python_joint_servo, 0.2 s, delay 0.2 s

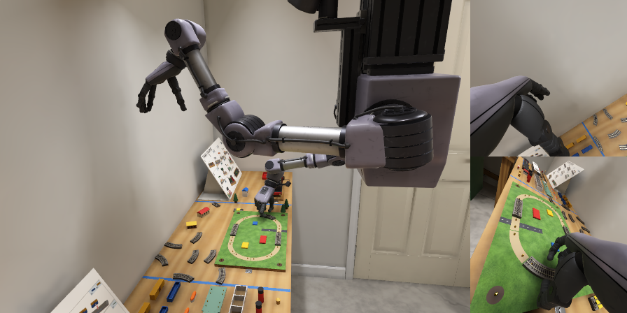R joints -5 45 77 85 -66 -80, 365 -485 884, 0 0 -100, 52 85 1, 23, tips 16 20 108, 23 73 110, 5 43 72, -11 41 63, -27 38 57. L joints 80 -22 71 162 115 -172, 623 -32 1485, 0 0 -100, -100 0 0, 96, tips 15 12 123, 26 -105 124, 5 -106 125, -16 -106 122, -40 -102 103. Torso joints 790. Base. Camera 240 815 1606, 19 -93 -30, -98 -18 -5
right.servo_j([-0.080, 0.789, 1.351, 1.475, -1.151, -1.403])
right.gripper.move(0.023)
right.move_thumb(0.016, 0.020, 0.108)
right.move_index(0.023, 0.073, 0.110)
right.move_middle(0.005, 0.043, 0.072)
right.move_ring(-0.011, 0.041, 0.063)
right.move_little(-0.027, 0.038, 0.057)
left.servo_j([1.397, -0.388, 1.241, 2.832, 2.010, -3.006])
left.gripper.move(0.096)
left.move_thumb(0.015, 0.012, 0.123)
left.move_index(0.026, -0.105, 0.124)
left.move_middle(0.005, -0.106, 0.125)
left.move_ring(-0.016, -0.106, 0.122)
left.move_little(-0.040, -0.102, 0.103)
torso.move(0.790)
base.move(0.000, 0.000, 0.000)

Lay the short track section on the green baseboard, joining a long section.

right.servo_j([-0.170, 0.945, 1.411, 1.539, -0.890, -1.028])
right.gripper.move(0.021)
right.move_thumb(0.015, 0.022, 0.108)
right.move_index(0.023, 0.071, 0.110)
right.move_middle(0.005, 0.044, 0.073)
right.move_ring(-0.011, 0.040, 0.066)
right.move_little(-0.027, 0.038, 0.059)
